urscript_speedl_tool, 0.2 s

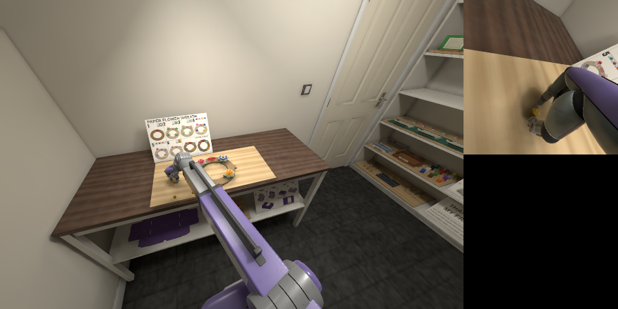R -345 697 625, 0 100 0, -89 0 46, 9, tips 15 28 122, 15 67 123, 6 36 87, -8 32 78, -18 32 70. Base. Camera 735, 0 62 78, 100 0 0

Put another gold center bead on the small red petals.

speedl(in_tool([-0.001, 0.002, 0.010, 0.00, 0.00, 0.00]), a=5)
rq_move(231)
set_thumb([0.000, 0.000, 0.000])
set_index([0.000, 0.000, 0.000])
set_middle([0.000, 0.000, 0.000])
set_ring([0.000, 0.000, 0.000])
set_little([0.000, 0.000, 0.000])
set_base([0.000, 0.000, 0.00])
